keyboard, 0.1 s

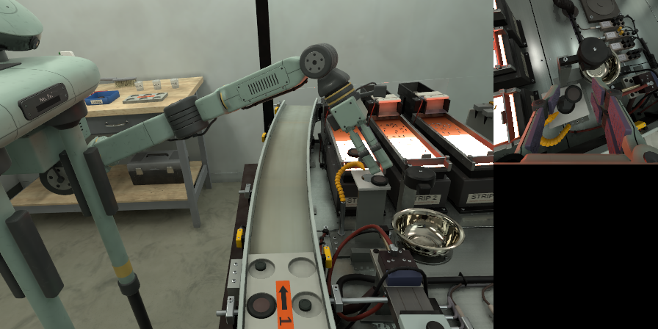R 255 347 635, 47 82 -32, -36 -15 -92, 50. Camera 444, -4 47 88, 100 9 0

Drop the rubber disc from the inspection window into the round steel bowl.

> d1 f5
